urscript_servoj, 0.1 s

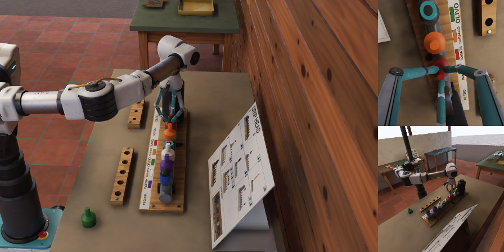R joints 103 11 -90 62 -84 93 93, 627 66 129, -2 4 -100, -75 66 4, 9, tips 0 -11 197, 8 5 198, -10 7 198. Torso joints 264. Base. Camera 694 -1285 1024, 0 83 -56, 100 1 2
servoj([1.7906, 0.1883, -1.5652, 1.0898, -1.4576, 1.6233, 1.6259])
rq_move(242)
set_thumb([0.000, -0.011, 0.197])
set_index([0.008, 0.005, 0.198])
set_middle([-0.010, 0.007, 0.198])
set_torso([0.264])
set_base([0.000, 0.000, 0.0000])

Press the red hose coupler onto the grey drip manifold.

servoj([1.7929, 0.1895, -1.5641, 1.0904, -1.4566, 1.6258, 1.6245])
rq_move(244)
set_thumb([0.000, 0.000, 0.194])
set_index([-0.006, -0.004, 0.192])
set_middle([0.005, -0.002, 0.192])
